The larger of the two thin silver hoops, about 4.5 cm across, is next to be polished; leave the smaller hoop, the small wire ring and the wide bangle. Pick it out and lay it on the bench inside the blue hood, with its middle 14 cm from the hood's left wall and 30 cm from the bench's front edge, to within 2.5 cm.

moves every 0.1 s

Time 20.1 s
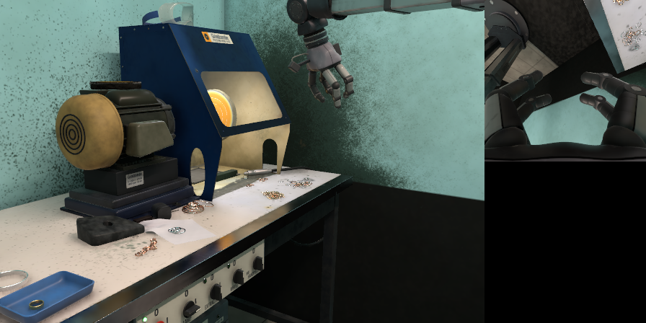C512 R557512529536593512469500595055t518459643i518530631m482530631r482470631e550455501

R484494513504473494500t500511489
R479494513504472494500t500508498i500495499m500495499r500505499
R474494513504471495500t500505503i500487495m500487495r500513495
R470495512504472497500t500495503i500500499m500500499r500500499
R466495510504472498500t500499496i500504501m500504501r500496501
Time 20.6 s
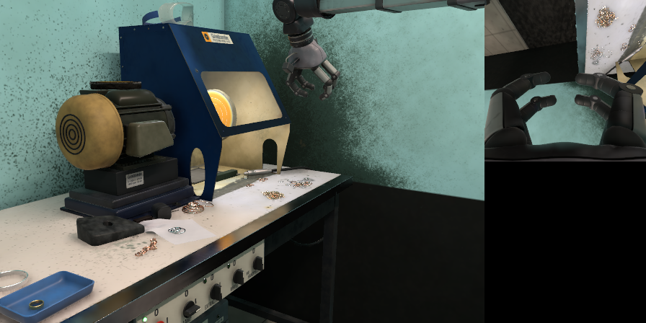C512 R544508537532587538423500564035t518471636i518521628m482521628r482479628e542455495

R463496508504472498500t500501495
R459496505504471498500m500503501r500497501
R456496502503471499500t500501499i500495498m500495498r500505498
R454497498503471500500t500509496i500486495m500486495r500514495
R452497494503471500500t500501500i500501501m500501501r500499501
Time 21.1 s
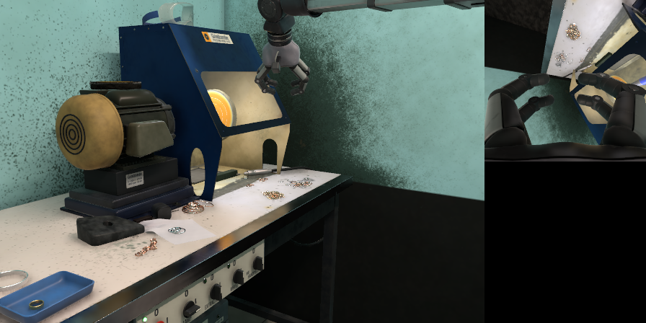C512 R522506540510584554401500517034t518473630i518523629m482523628r482477628e534455489

R451498490502471500500t500499500i500505502
R451498487502471501500
R452498483501471501500
R451498479501471501500
R452499475501472501500
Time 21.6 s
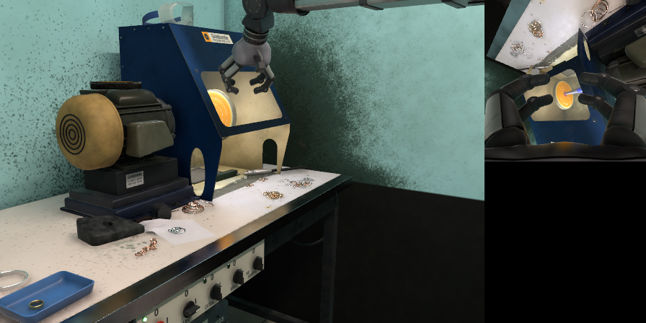C512 R495505532480582554406500465040t518472630i518527630m482528631r482472631e526455483

R452499472501471501500
R455499468500471501500
R457499465500471501500
R460500462500471501500
R462500459500471500500
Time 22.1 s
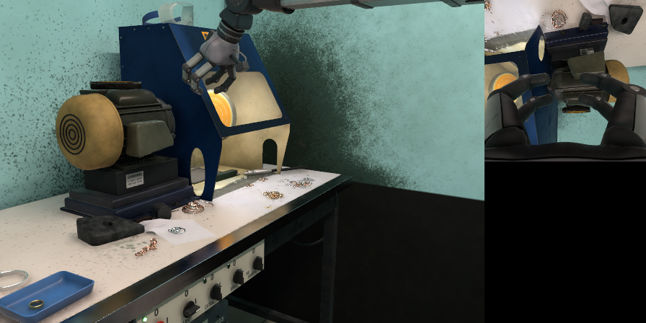C512 R470505514455581537437500422040t518472630i518528630m482528631r482472631e518455476

R466500458500471500500
R468499457500471501500
R476499464500477501500
R485500474499483500500
R492500485499490500500
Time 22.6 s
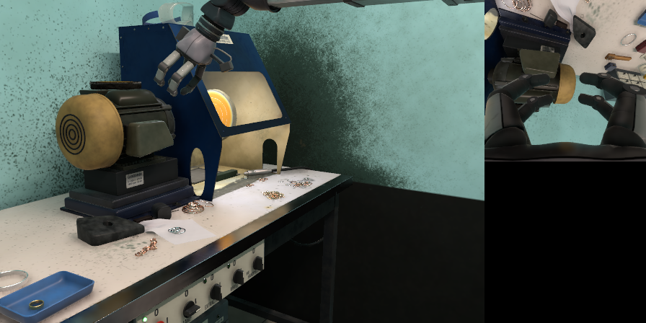C512 R456505494443581515476501403040t518472630i518528630m482528631r482472631e511455471

hold
hold
hold
hold
hold
R500502500
